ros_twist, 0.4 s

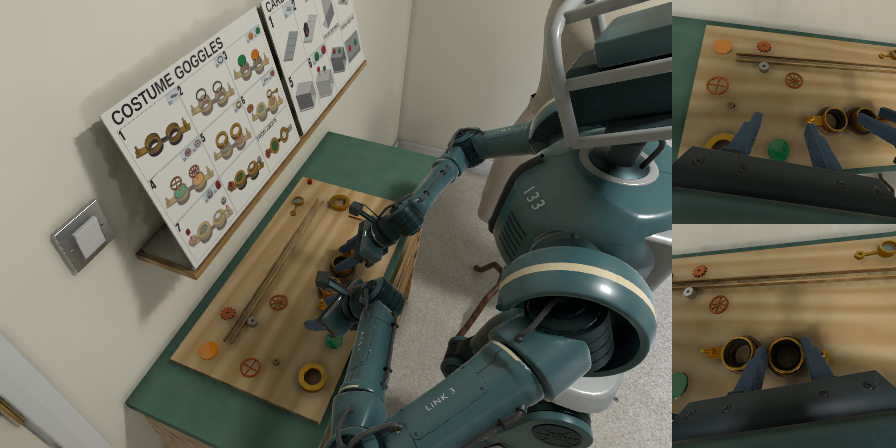R 461 -49 58, 64 14 -76, 23 -97 1, 47. L 432 145 105, 64 -14 -76, -21 -98 1, 60. Base. Camera 196 625 911, 27 -65 -71, -92 -39 0

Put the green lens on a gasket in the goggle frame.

right_twist: {linear: {x: -0.015, y: -0.132, z: 0.077}, angular: {x: 0.00, y: 0.02, z: -0.21}}
right_gripper: {position: 0.047}
left_twist: {linear: {x: -0.007, y: -0.001, z: -0.013}, angular: {x: 0.00, y: 0.00, z: -0.04}}
left_gripper: {position: 0.060}
cmd_vel: {linear: {x: 0.000, y: 0.000}, angular: {z: 0.000}}
